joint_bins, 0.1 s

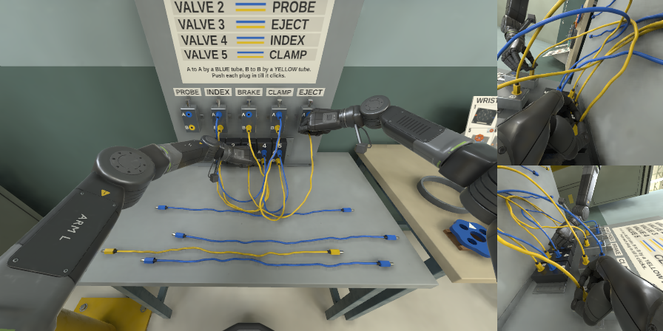R joints 93 41 -89 58 139 -47 -105, 693 -218 213, 65 18 -74, -2 98 21, 0, tips 19 35 106, 20 55 108, 7 43 72, -10 40 64, -21 39 58. L joints 91 7 -128 38 9 37 52, 689 -5 54, 53 -24 -82, 12 97 -20, 0, tips 20 -36 105, 19 -54 107, 6 -43 72, -10 -40 64, -21 -39 58. Torso joints 265. Base. Head 0 38. Camera 106 -1 563, 75 0 -66, 0 -100 0

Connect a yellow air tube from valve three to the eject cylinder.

128 125 129 123 128 126 126 0 128 128 128 128 128 128 128 128 127 128 128 127 128 128 128 125 124 128 117 128 134 129 0 128 128 128 128 128 128 128 128 127 128 128 127 128 127 127 128 128 128 128 128 128
